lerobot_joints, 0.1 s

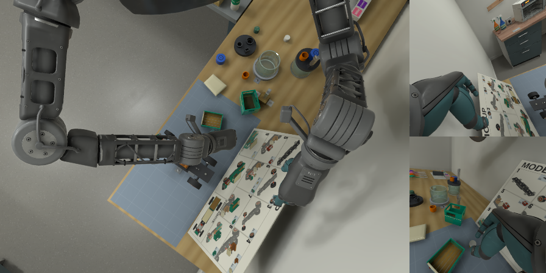R joints 66 33 -110 100 90 -28 -12, 339 13 94, -32 8 -94, 26 97 -1, 11, tips 15 29 125, 15 65 126, 7 43 74, -10 40 66. L joints 44 17 -30 111 39 -99 12, 538 67 406, 0 0 -100, -82 57 0, 35, tips 15 -12 124, 15 -81 125, 7 -44 74, -10 -40 66. Torso joints 580. Base. Camera 492 -100 1040, -16 5 -99, 28 96 1
{"right_j1.pos": 65.6, "right_j2.pos": 33.2, "right_j3.pos": -109.7, "right_j4.pos": 100.5, "right_j5.pos": 90.4, "right_j6.pos": -28.0, "right_j7.pos": -12.4, "right_grip.pos": 11, "right_thumb_x.pos": 15.4, "right_thumb_y.pos": 28.6, "right_thumb_z.pos": 124.5, "right_index_x.pos": 15.5, "right_index_y.pos": 65.1, "right_index_z.pos": 125.7, "right_middle_x.pos": 6.7, "right_middle_y.pos": 43.4, "right_middle_z.pos": 73.7, "right_ring_x.pos": -9.8, "right_ring_y.pos": 40.4, "right_ring_z.pos": 65.8, "left_j1.pos": 44.3, "left_j2.pos": 17.4, "left_j3.pos": -30.2, "left_j4.pos": 110.8, "left_j5.pos": 39.1, "left_j6.pos": -99.0, "left_j7.pos": 11.7, "left_grip.pos": 37, "left_thumb_x.pos": 15.3, "left_thumb_y.pos": -12.3, "left_thumb_z.pos": 124.4, "left_index_x.pos": 15.2, "left_index_y.pos": -81.3, "left_index_z.pos": 125.3, "left_middle_x.pos": 6.6, "left_middle_y.pos": -43.6, "left_middle_z.pos": 74.1, "left_ring_x.pos": -10.1, "left_ring_y.pos": -40.4, "left_ring_z.pos": 65.9, "t1.pos": 580.1, "forward.pos": 0.0, "left.pos": 0.0, "turn_left.pos": 0.0}

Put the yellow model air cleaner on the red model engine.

{"right_j1.pos": 60.2, "right_j2.pos": 25.6, "right_j3.pos": -106.2, "right_j4.pos": 89.3, "right_j5.pos": 99.1, "right_j6.pos": -32.1, "right_j7.pos": -27.7, "right_grip.pos": 11, "right_thumb_x.pos": 15.4, "right_thumb_y.pos": 28.7, "right_thumb_z.pos": 124.5, "right_index_x.pos": 15.5, "right_index_y.pos": 64.7, "right_index_z.pos": 125.7, "right_middle_x.pos": 6.7, "right_middle_y.pos": 43.5, "right_middle_z.pos": 73.9, "right_ring_x.pos": -9.8, "right_ring_y.pos": 40.2, "right_ring_z.pos": 65.3, "left_j1.pos": 44.3, "left_j2.pos": 17.4, "left_j3.pos": -30.2, "left_j4.pos": 110.8, "left_j5.pos": 39.1, "left_j6.pos": -99.0, "left_j7.pos": 11.7, "left_grip.pos": 37, "left_thumb_x.pos": 15.0, "left_thumb_y.pos": -11.9, "left_thumb_z.pos": 124.4, "left_index_x.pos": 15.3, "left_index_y.pos": -81.1, "left_index_z.pos": 125.3, "left_middle_x.pos": 6.6, "left_middle_y.pos": -43.9, "left_middle_z.pos": 73.3, "left_ring_x.pos": -10.1, "left_ring_y.pos": -40.4, "left_ring_z.pos": 65.8, "t1.pos": 580.1, "forward.pos": 0.0, "left.pos": 0.0, "turn_left.pos": 0.0}
